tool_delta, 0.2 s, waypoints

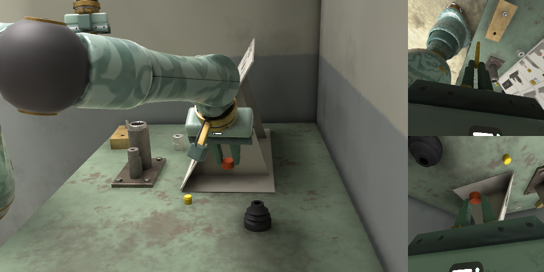R 31 297 762, 14 82 55, -97 1 23, 22. L -311 156 1149, 1 97 -26, 100 1 5, 9. Base. Camera 400, -1 31 95, 100 5 0

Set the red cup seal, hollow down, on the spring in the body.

R496556481486500483497 L500500500500500500491 B500500500
